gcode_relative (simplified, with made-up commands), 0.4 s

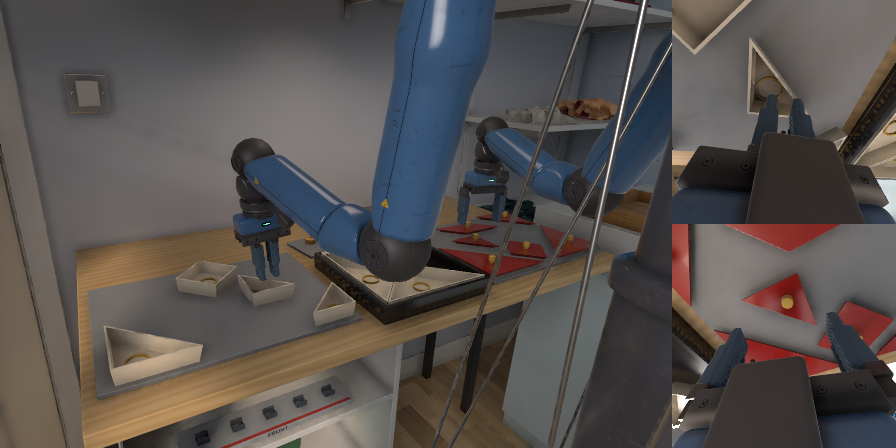R 540 -199 87, 0 0 -100, 0 -100 0, 94. L 386 379 65, 2 -9 -100, 25 -96 9, 17. Base. Camera -385 472 438, 90 -27 -33, -28 -96 3

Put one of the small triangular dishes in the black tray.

T2 G91 G1 X-1.6 Y35.1 Z-6.5 A-0.9 B-0.2 C0.0 S17.2
